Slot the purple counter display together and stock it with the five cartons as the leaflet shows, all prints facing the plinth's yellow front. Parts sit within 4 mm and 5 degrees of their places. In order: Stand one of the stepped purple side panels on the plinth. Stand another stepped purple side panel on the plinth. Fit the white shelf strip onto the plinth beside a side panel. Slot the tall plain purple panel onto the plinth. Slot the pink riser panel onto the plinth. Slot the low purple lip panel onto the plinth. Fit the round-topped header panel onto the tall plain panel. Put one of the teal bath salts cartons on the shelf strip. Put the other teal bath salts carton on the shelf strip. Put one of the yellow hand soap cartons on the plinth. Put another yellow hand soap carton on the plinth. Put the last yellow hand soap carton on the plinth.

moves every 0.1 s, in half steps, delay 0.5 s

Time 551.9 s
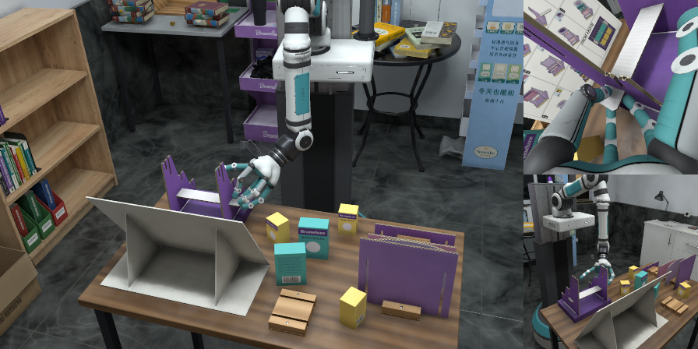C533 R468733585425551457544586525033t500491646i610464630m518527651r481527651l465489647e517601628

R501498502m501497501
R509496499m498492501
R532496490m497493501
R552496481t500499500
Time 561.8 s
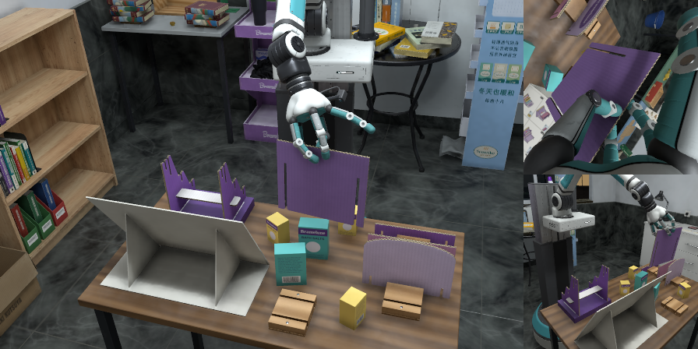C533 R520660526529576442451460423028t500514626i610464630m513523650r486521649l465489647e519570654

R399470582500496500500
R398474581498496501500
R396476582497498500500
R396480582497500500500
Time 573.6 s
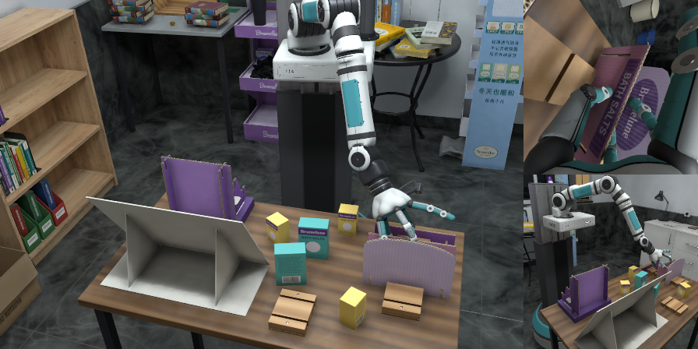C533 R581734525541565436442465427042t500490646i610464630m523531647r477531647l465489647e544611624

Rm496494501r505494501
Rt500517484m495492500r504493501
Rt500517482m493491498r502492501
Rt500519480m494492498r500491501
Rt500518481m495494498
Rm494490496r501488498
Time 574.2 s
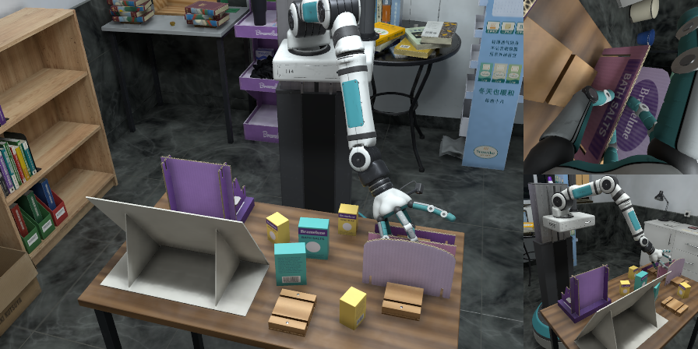C533 R581734525541565436442464426032t500505637i610464630m519527648r481528648l465489647e544611624

Rt500516482m493488495r502487498
Rm494486494
hold
hold
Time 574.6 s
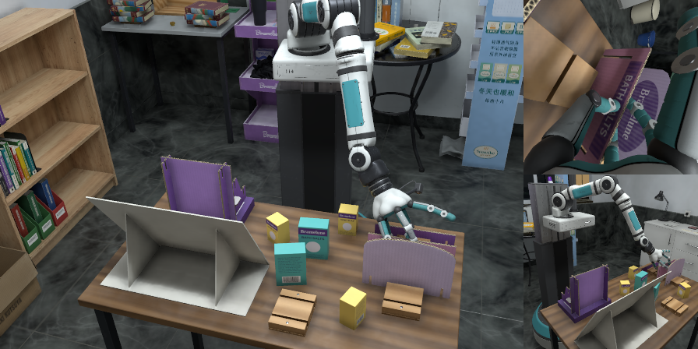C533 R581734525542566437444465425032t500511633i610464630m515521648r482531651l465489647e544611624

Rm496491496
R499494498m494487494
R499478498m493484492
R497456500m494483492r500489499
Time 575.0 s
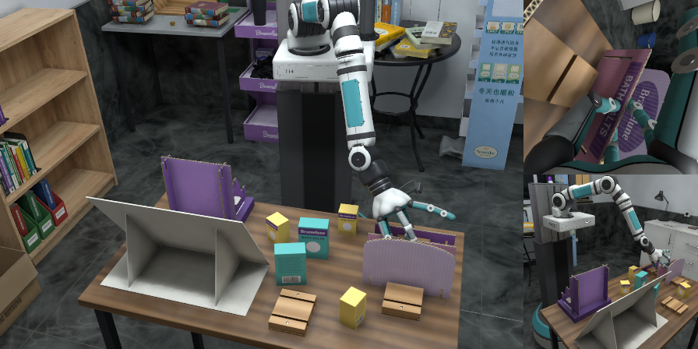C533 R581734526542566438444465425032t500511634i610464630m514521649r482530651l465489647e544611624

R497434502499506498500m495482492r499492499
R489426512t500514483m497481492
R470422541502508496500m499492497
R449422567507510493500m498487495r500494500
R432430584507508493500t500512485m497482493
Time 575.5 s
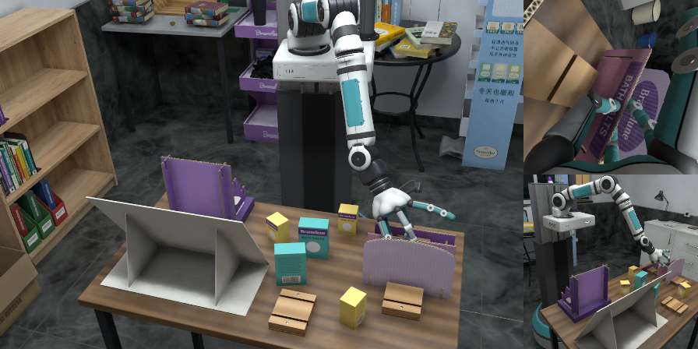C533 R581732525542566438444465425030t500512632i610464630m513522649r483527650l465489647e544608625

R419444590507504495500t500510488m499479492r501492499
R411452589r502491499
R406454585502498499500
R401458581500496500500
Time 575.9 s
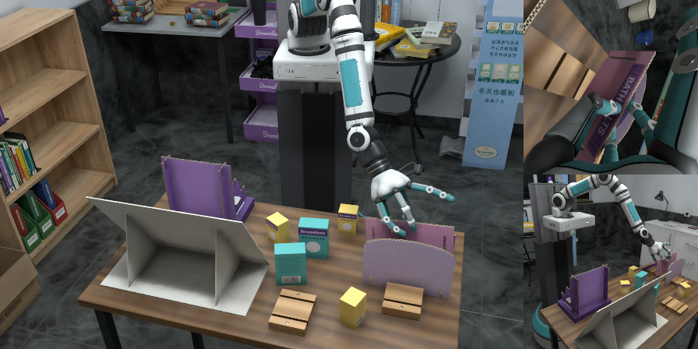C533 R578719529541566437441466427031t500513631i610464630m513523649r482524650l465489647e542597630

R397462579500496500500
R392466575498496501500
R388470571
R386474567498498501500
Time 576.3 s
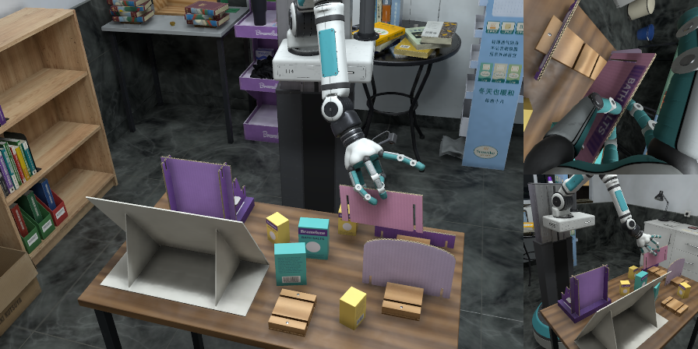C533 R560705549540567438436472428032t500513631i610464630m514524649r482525652l465489647e530576646

R385476566498498501500
R384476564498500501500
R383476562498500501500
R381478561500502503500
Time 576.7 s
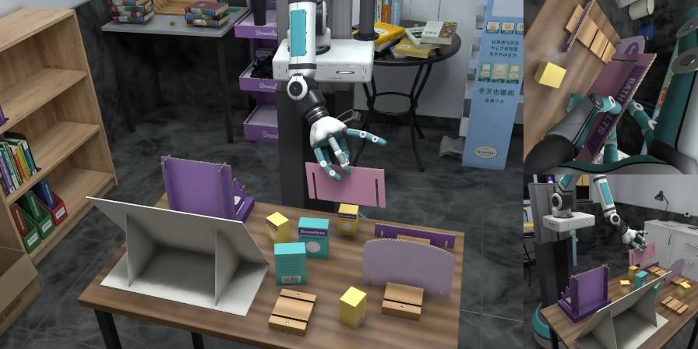C533 R541698563542566438438471427032t500513631i610464630m514524649r482525652l465489647e522569655

R379480557498502504500
R378482556
R375484555500502500500
R376488552
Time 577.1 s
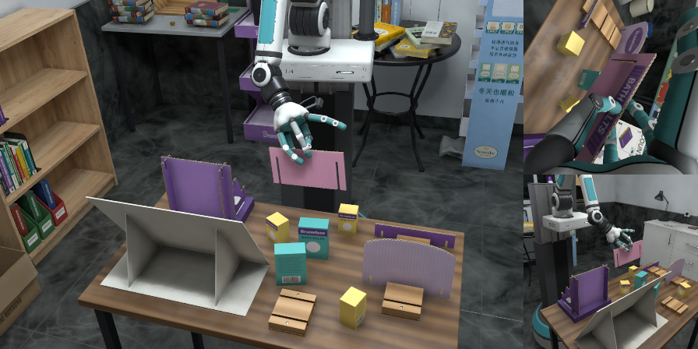C533 R516692577542565437438469428032t500513631i610464630m514524649r482525652l465489647e511565665

R375492551
R373496545501496502500
R374504536501494502500
R389528526501492504500
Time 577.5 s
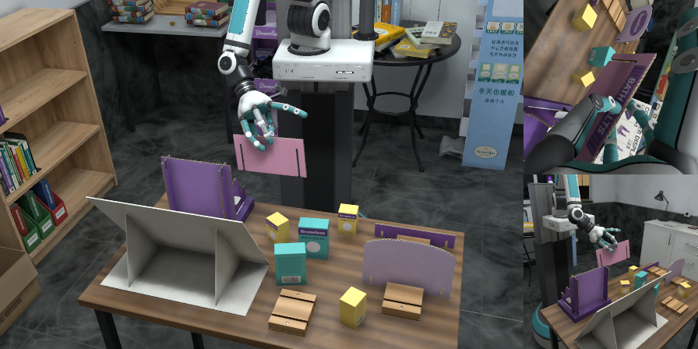C533 R488688590540565435438467429032t500513631i610464630m514524649r482525652l465489647e500563675

R414552516501494504500
R451556507500496503500
R484546501
R501526502
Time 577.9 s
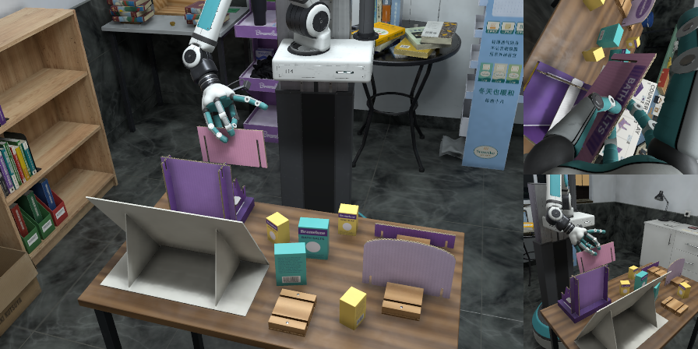C533 R461686600540565436439467428032t500513631i610464630m514524649r482525652l465489647e487568678

hold
hold
R501498502
hold
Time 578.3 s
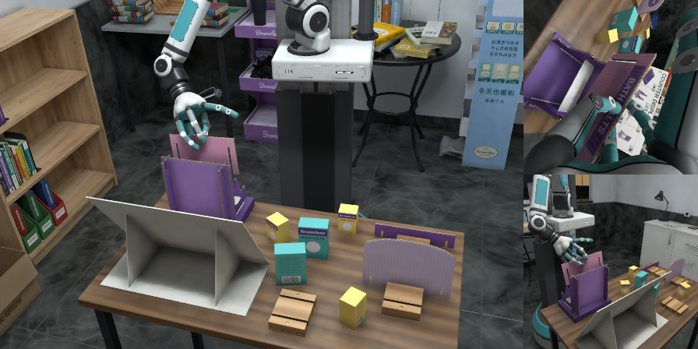C533 R445696602542565437442466426032t500513631i610464630m514524649r482525652l465489647e475578675

hold
hold
R504498502
hold
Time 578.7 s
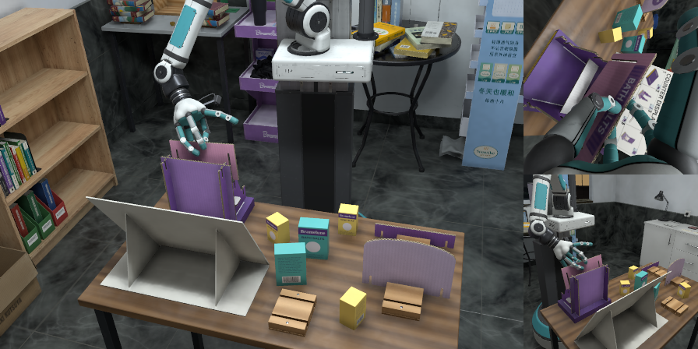C533 R446698602542566437442466426032t500513631i610464630m514524649r482525652l465489647e475578674

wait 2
R501496502508496504500
R501494502515490507500
R503492500517488507500
R503494500517488507500
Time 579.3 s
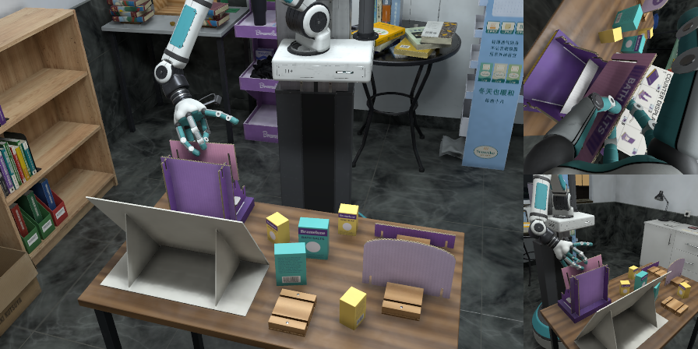C533 R446698602542566437442466426032t500513631i610464630m514524649r482525652l465489647e475578674

R501496502513492505500
R501496502
hold
hold
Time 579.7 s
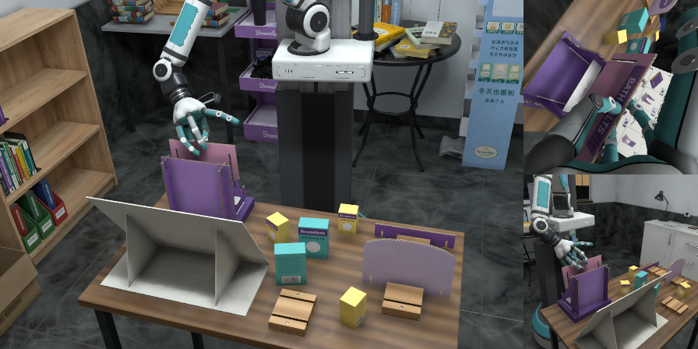C533 R446698603542572446448470420032t500513631i610464630m514524649r482525652l465489647e477577673

R502504503
R502512503499500498500
R502516503
R501520502
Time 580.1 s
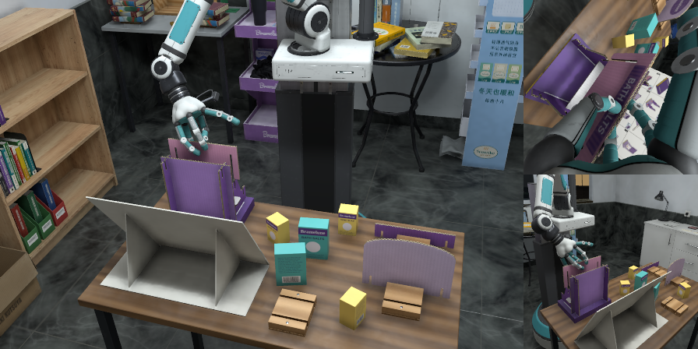C533 R446698603543576452451474417032t500513631i610464630m514524649r482525652l465489647e478577672

R501534502
R501550502
R501556502
R501554502
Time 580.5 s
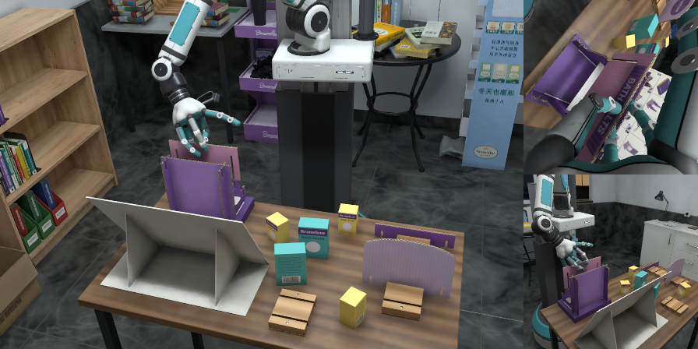C533 R446700603543576451451474417032t500513631i610464630m514524649r482525652l465489647e477578672

R501554502
R502554503
R501554502
R501550502
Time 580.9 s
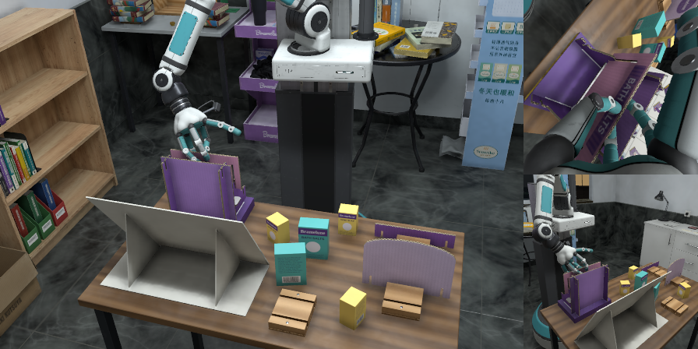C533 R446710603543576451451474417032t500513631i610464630m514525649r482525652l465489647e473583669

R501538502
R501520502
R501508502
hold
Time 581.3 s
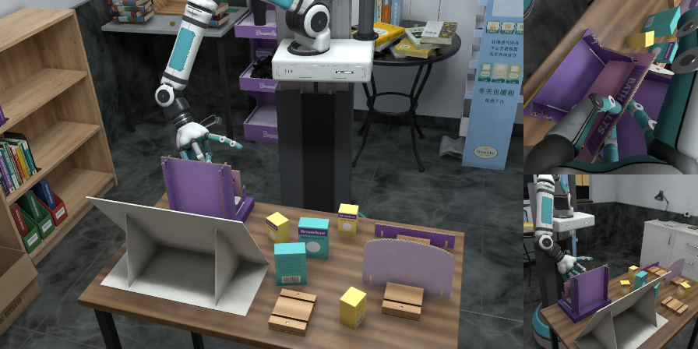C533 R446722603543576451451474417032t500513631i610464630m514524649r482525652l465489647e468591666

hold
Rt500479517m506508500r495506500
Rt500472519m505506499r495506499
Rt500471519m506505499r495506499
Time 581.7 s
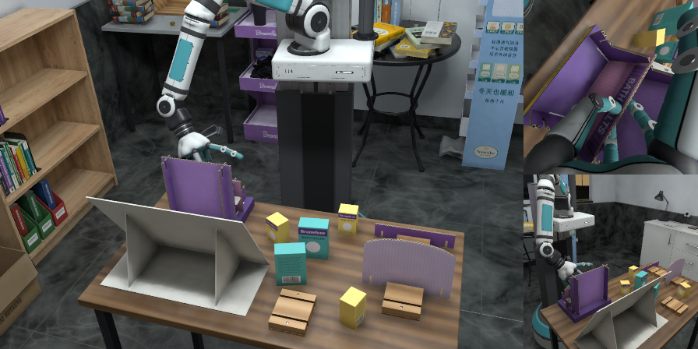C533 R446728603543576451451474417032t500514631i610464630m514525649r482525652l465489647e466595664

Rt500477510m506507499r497505499
Rt500495501m503503499r499502498
Rt500505497r499501498
Rt500508496m501499499r499501498
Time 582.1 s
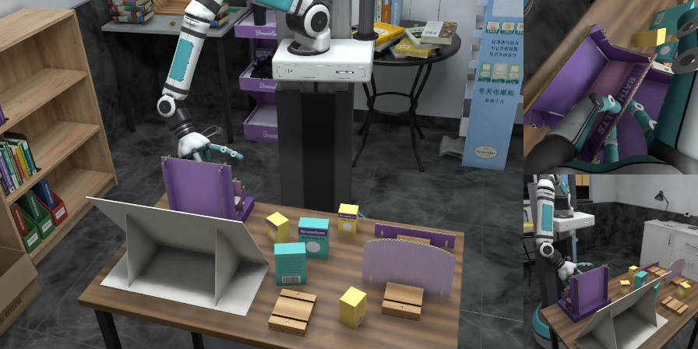C533 R446728603543576451451474417030t500507638i610464630m516526649r481526652l465489647e466595664

Rt500505497r500501498
Rt500503498r500500497
hold
hold
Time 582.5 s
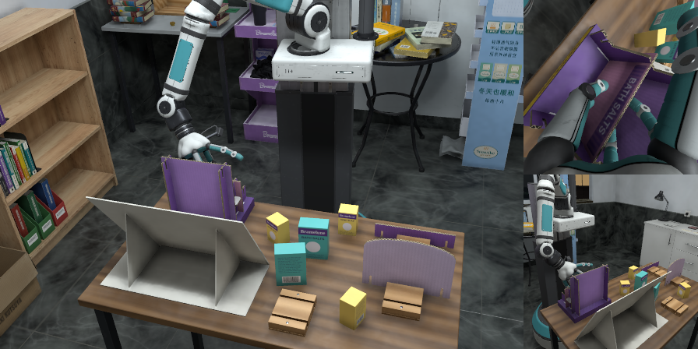C533 R446728603543576451451474417048t500482651i610464630m521532648r477531650l465489647e465595664

hold
R488480504
R473460504
R463448504
R462446502
R458442503
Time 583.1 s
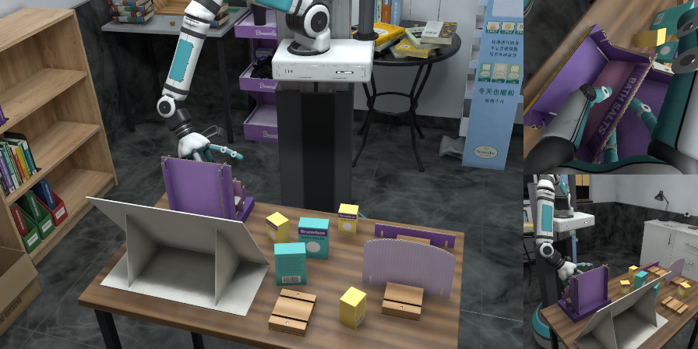C533 R446728603543576451451474417042t500490647i610464630m522531647r477531647l465489647e465595664

R458442503r498502501
R470440509502500496500r498504501
R490440517505500494500r497506501
R545460527511500488500r497507501
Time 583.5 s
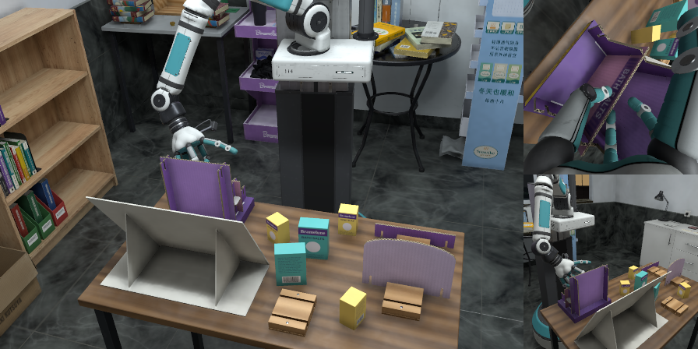C533 R440720603543576451451474417042t500490647i610464630m522531647r478531646l465489647e466592667

R603484528517500483500r499502500
R630500515519500485500r501498500
R633506495518498490500r502496499
R631508475515498497500
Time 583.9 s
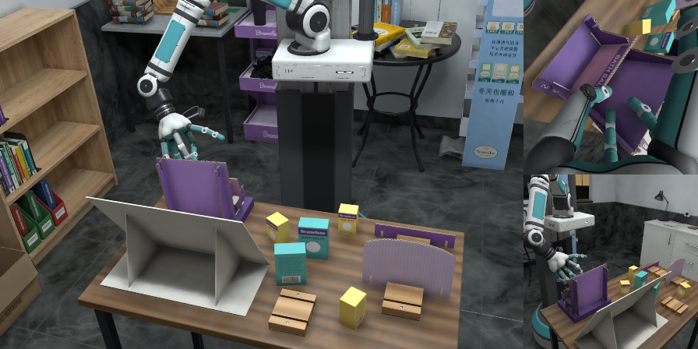C533 R432708605544576452450476417042t500490647i610464630m522531647r477531647l465489647e468587671

R627508455511498502500
R623508446511496505500
R621510443511494505500
R621510443511494505500
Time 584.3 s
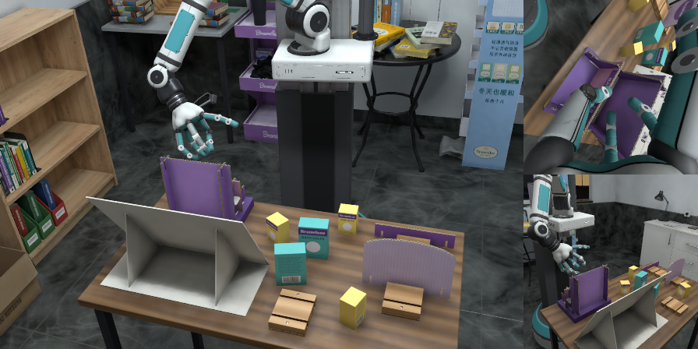C533 R453705609551576461448491415044t500490647i610464630m522531647r476534647l465489647e477579670

R622514447512494506500
R624514450512492506500
R624514450512492506500
R621514450510492508500
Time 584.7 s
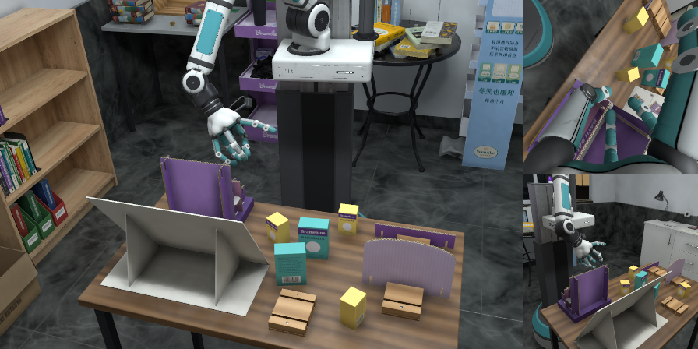C533 R480707599551581469451498413043t500490647i610464630m522531647r477532647l465489647e491575661

R621514450507494510500
R621516450505494511500
R623516449505494511500
R621518450505494511500
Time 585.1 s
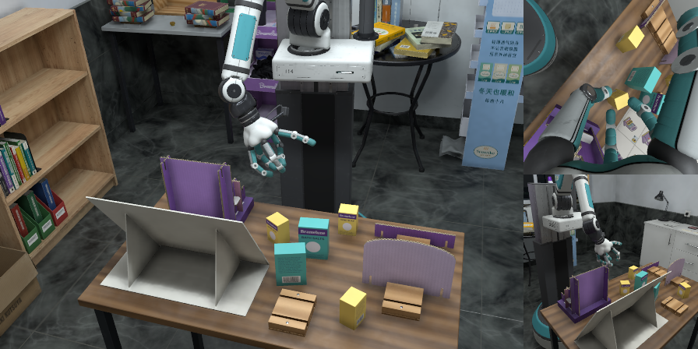C533 R506711587548585480455504411043t500490647i610464630m522531647r477532646l465489647e504575652

R621520450504492512500
R619522451502492513500
R621524453503494515500
R620526455501494516500
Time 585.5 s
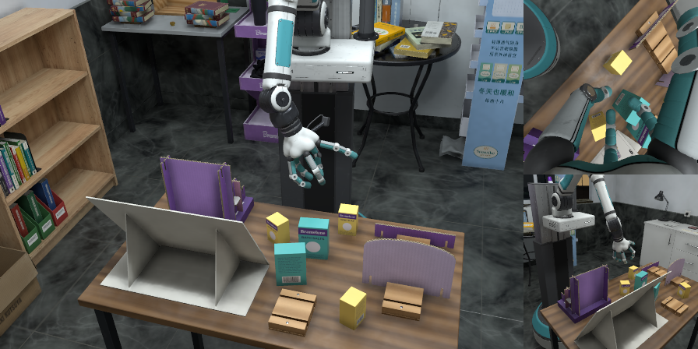C533 R529714578543589487459506409043t500490647i610464630m522531647r477532646l465489647e516577646

R618532457499494516500
R607548462496494515500
R590562469496496512500
R557562480497498507500
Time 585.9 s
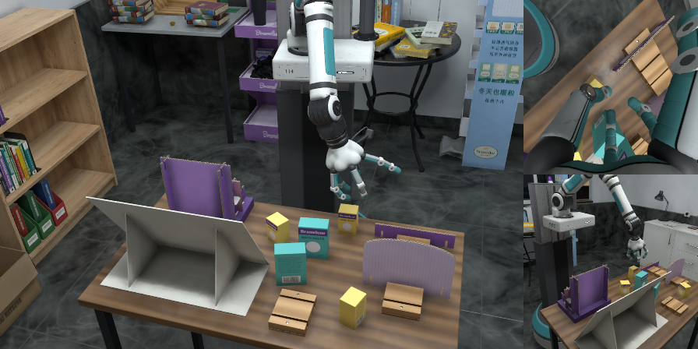C533 R555719566534594492463506407043t500490647i610464630m522531647r477532646l465489647e531584639

R526552492
R504528499497500500500
hold
hold
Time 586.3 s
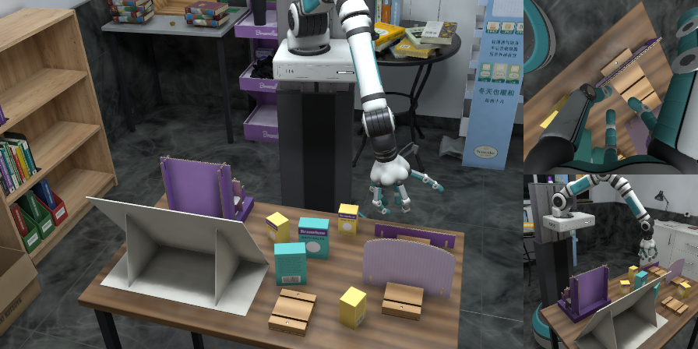C533 R580728557523597494467502406043t500490647i610464630m522531647r477532646l465489647e548596632

hold
R498498501
hold
R497498502
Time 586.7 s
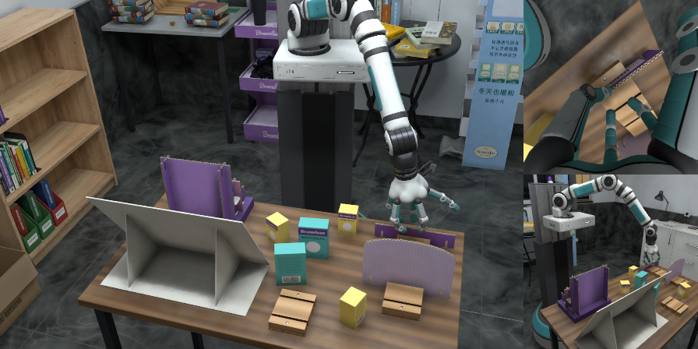C533 R589739554519598494468500405043t500490647i610464630m522531647r477532646l465489647e554607628

R496498501
hold
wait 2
Rt500488500m496493501r504494502l486495501
Rl483494503
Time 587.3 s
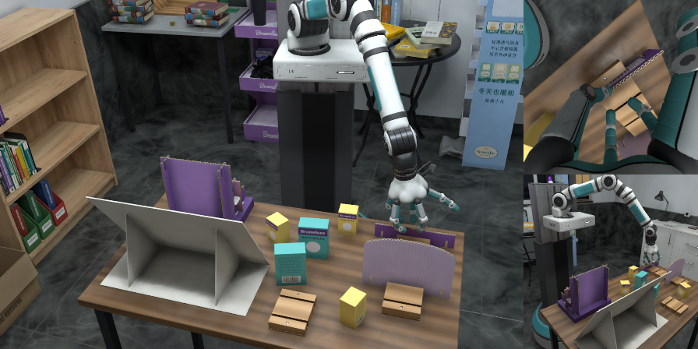C533 R588739554519598493468500405043t500490647i610464630m522531647r477532646l465489647e554607628

Rm495493501r505493501l483494502
Rm493491499r507491499l482494500
Rr506492498l482495499
Rl482495498
Rr502497499l482494497
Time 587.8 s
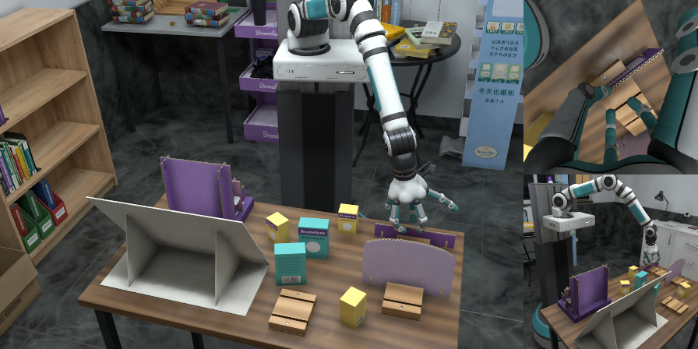C533 R588739553519598493468500405042t500481647i610464630m520527648r479528648l455485648e554607628

Rl482494496
Rl483494495
Rl483494494
Rl483495492
